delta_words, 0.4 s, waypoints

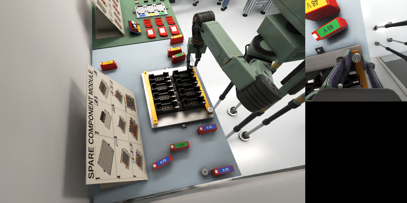R 202 670 611, 1 100 0, 100 -1 -7, 30. Base. Camera 1596, -1 87 49, 100 2 0

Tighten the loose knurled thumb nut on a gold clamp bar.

R right 0 close 10
